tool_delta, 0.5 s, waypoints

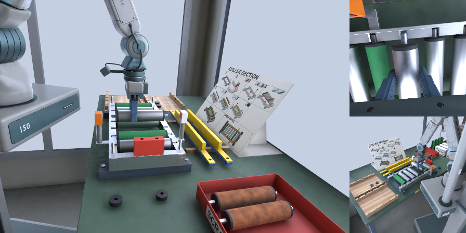R -118 258 683, 0 100 1, -27 -1 96, 39. Base. Camera 367, 3 34 94, 100 -9 0

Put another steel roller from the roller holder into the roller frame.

R500498513500500500490 B500500500
